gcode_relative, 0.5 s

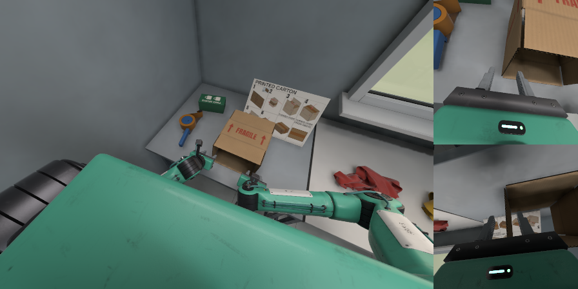R 427 -50 903, 74 -9 -67, 12 99 0, 50. L 456 194 908, 74 -9 -67, -11 -99 0, 50. Base. Camera 120 26 1566, 52 20 -83, 36 -93 0

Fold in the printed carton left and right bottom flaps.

T1 G91 G1 X22.7 Y-2.6 Z-18.0 A3.4 B-0.4 C0.9 S50.2
T2 G91 G1 X21.7 Y-3.9 Z-19.3 A3.1 B-0.5 C0.7 S50.0
